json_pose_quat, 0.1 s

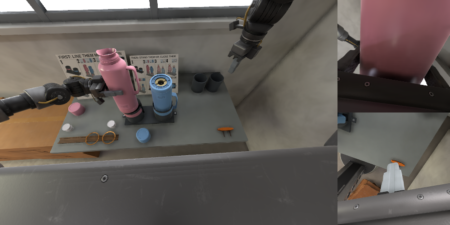R 498 -300 363, -1 0 -100, 58 -81 -1, 0. L 499 187 303, 0 -100 0, 98 0 -18, 105. Base. Camera 117 -4 693, 49 -3 -87, -6 -100 0
{"right": {"position": [0.498, -0.300, 0.363], "rotation": [0.003, -0.952, -0.305, 0.003], "gripper": 0.000}, "left": {"position": [0.499, 0.187, 0.303], "rotation": [0.453, 0.451, 0.543, -0.544], "gripper": 0.105}, "base": [0.000, 0.000, 0.000]}

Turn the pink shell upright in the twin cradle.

{"right": {"position": [0.498, -0.300, 0.364]}, "left": {"position": [0.499, 0.187, 0.298], "rotation": [0.494, 0.492, 0.506, -0.508], "gripper": 0.096}}
